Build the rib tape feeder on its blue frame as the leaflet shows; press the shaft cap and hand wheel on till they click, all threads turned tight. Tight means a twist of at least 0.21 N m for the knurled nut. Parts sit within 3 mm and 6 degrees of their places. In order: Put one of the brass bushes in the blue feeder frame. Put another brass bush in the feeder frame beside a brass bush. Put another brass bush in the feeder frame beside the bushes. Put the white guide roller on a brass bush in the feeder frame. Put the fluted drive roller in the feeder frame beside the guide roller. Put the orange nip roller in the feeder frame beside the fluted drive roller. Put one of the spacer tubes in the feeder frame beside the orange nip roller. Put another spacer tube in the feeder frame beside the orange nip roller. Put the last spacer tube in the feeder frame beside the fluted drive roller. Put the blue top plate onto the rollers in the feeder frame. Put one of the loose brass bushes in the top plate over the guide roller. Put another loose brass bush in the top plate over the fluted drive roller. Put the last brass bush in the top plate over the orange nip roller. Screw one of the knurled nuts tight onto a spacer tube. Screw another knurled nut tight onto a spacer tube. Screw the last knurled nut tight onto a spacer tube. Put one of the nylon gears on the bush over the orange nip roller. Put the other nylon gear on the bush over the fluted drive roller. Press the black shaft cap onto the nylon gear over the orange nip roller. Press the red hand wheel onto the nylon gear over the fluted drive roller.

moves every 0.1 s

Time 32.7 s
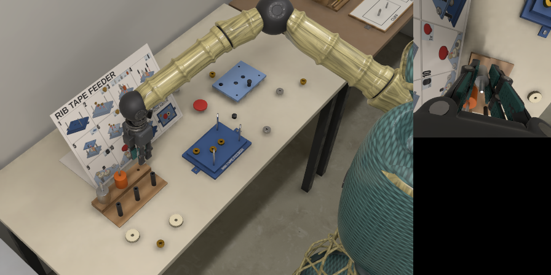C551 R446845509500600501576501435021e545748563

R543489517e529479531
R545492518e531480530
R546494518e532481529
R547495518e532483528
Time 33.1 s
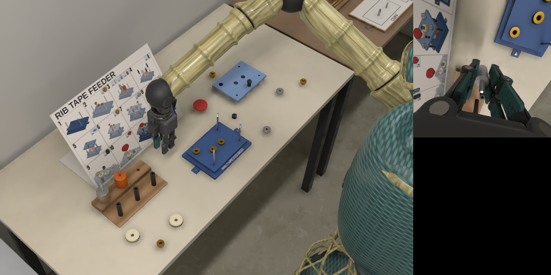C551 R462841516500600501576501435021e558739577

R547498517e532485526
R545501518e532488525
R539506515e526493521
R527511510
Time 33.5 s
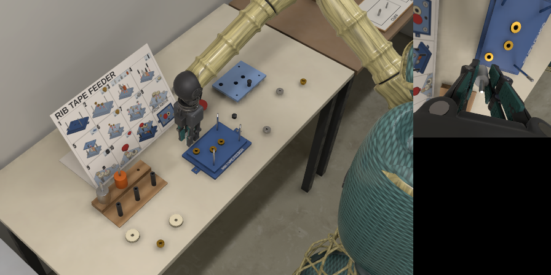C551 R484842524500600501576501435021e572733588

R515514506
R505513502
R501508500
hold
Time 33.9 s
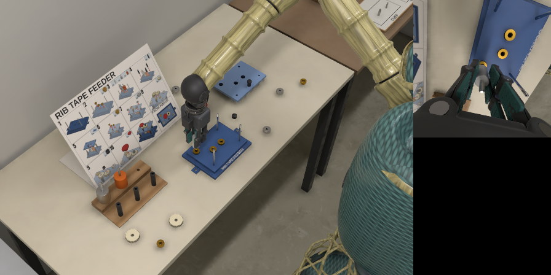C551 R488847526501600501576500435021e573734589

hold
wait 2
R500500499
R499500499
hold
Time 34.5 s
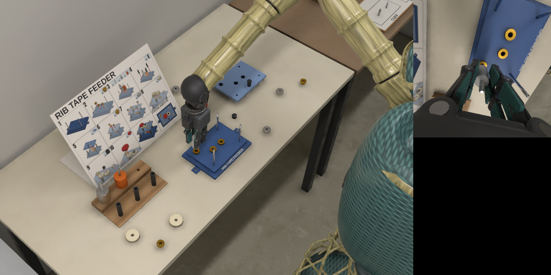C551 R487847526501600501576500435021e573734589

hold
hold
R501501499
R501503499
R501504500
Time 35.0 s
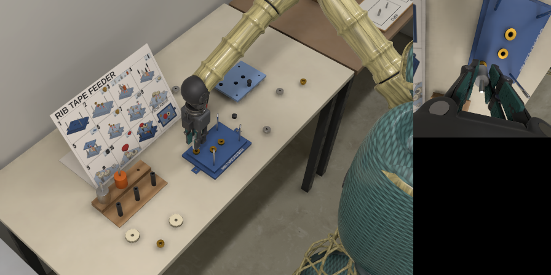C551 R488848526501600501576500435021e572735589

R501505500
R501506500
R500506499
R500505499
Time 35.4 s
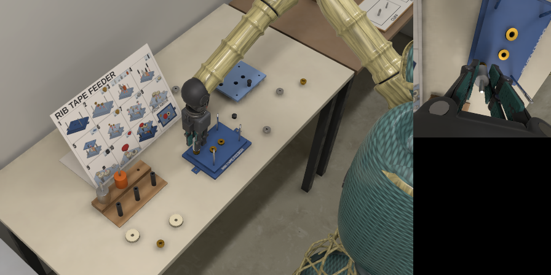C551 R488850526501600501576500435021e571735589

R500505500e499505503
R500505500
R500505500
R500504499
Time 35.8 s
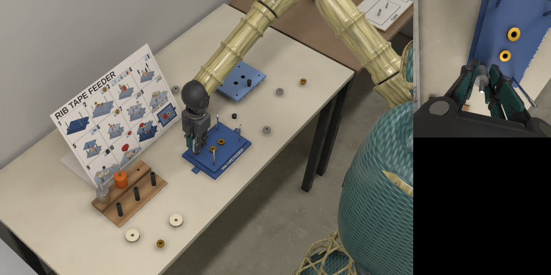C551 R488853526501600501576500435021e571737589

R500502499
hold
hold
R500500500500500500534
hold
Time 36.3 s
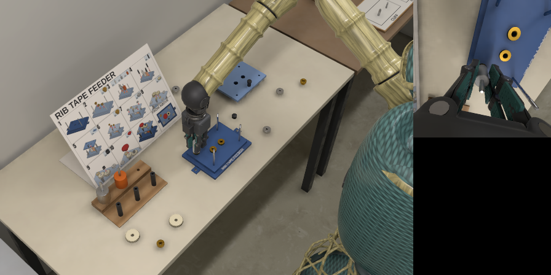C551 R488853526501600501576500435026e570737589

R500499500
R500497500
R500491500
R500483500
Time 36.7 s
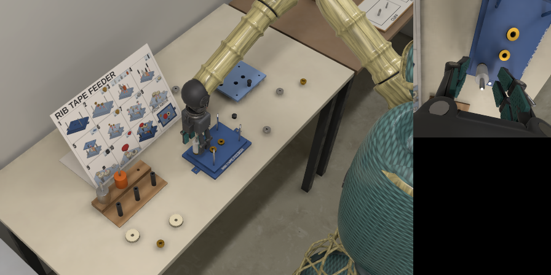C551 R488850526501600501576500435056e571736589

R500471500e510489501
R497463498e510488500
R483468488
R466477478
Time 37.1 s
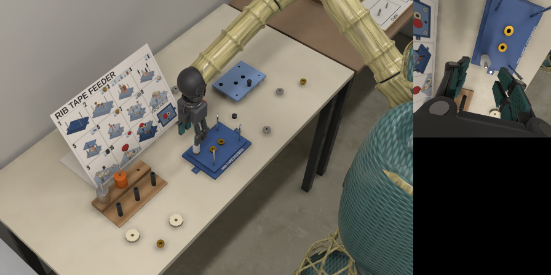C551 R485838524500600501576500435056e573732588

R457487471e468504470
R455491470e466509469
R456492471e466512468
R456494471
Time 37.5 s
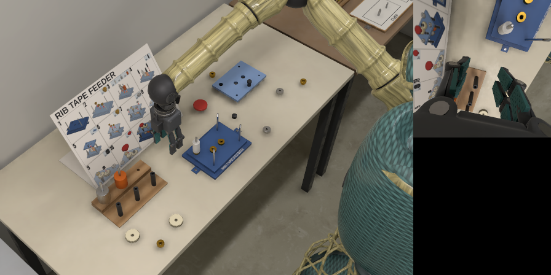C551 R464832510502600501576499435056e559735574

R454495470
R454496470e469515463
R455496471e469519462
R456498472e470521460
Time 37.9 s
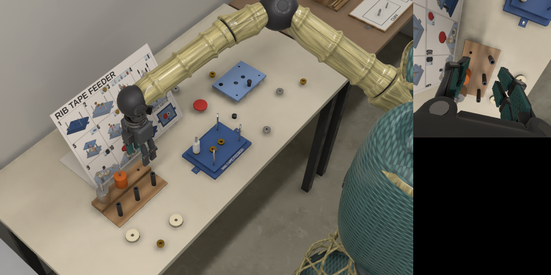C551 R446830498502600501576499435056e545742557

R454499470e471522456
R454500469e472525453
R456501471e473529451
R458503474e476532450
